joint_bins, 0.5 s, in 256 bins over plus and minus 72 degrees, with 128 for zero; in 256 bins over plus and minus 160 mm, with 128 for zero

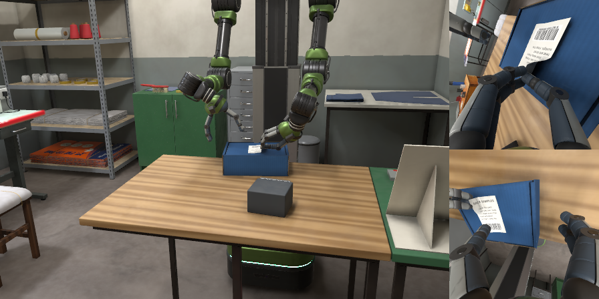R joints 5 15 84 58 -105 92, 544 -130 957, -4 28 -96, 12 -95 -29, 115, tips 0 -66 146, 12 66 146, -12 66 147. L joints -5 28 56 18 -104 -75, 561 29 917, -16 -82 -54, -39 56 -73, 0, tips 0 4 145, 12 -5 145, -12 -4 146. Torso joints 739. Base. Camera 1974 222 1344, -93 -23 -30, -23 97 -2

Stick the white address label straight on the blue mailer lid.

108 131 124 95 140 135 233 128 128 128 128 128 128 128 128 128 127 135 114 127 128 130 0 128 128 128 128 128 128 128 128 128 128 128 128 128
